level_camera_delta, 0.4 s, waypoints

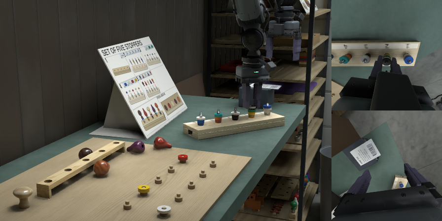R 413 237 1811, 0 100 0, 76 0 -65, 94. L 272 363 1595, 0 100 0, 96 0 29, 26. Base. Camera 439, 0 23 97, 100 1 0

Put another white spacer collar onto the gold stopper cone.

R500500500 L501505499500500500475 B500500500
